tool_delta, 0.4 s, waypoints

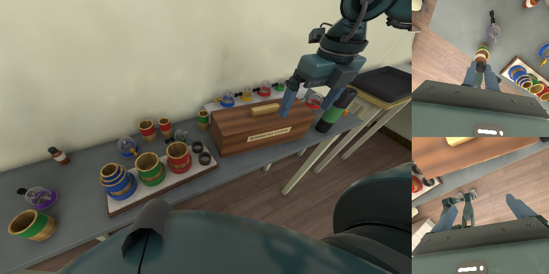R 243 241 318, 0 100 0, 97 0 24, 110. L -455 282 114, 0 100 0, 66 0 75, 20. Base. Camera 493, 0 74 68, 100 0 0

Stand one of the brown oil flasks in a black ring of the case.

R500500500500500500500 L455642494499501500493 B500500500
